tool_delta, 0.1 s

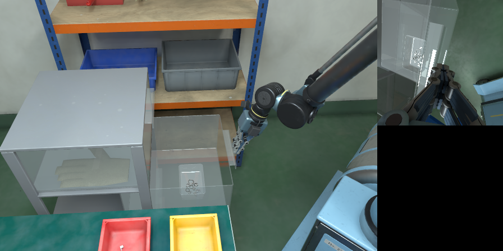R 177 871 822, -34 94 -2, 94 34 5, 0. Camera 1513, 0 68 73, 100 1 0

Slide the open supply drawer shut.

R500483506500500500500
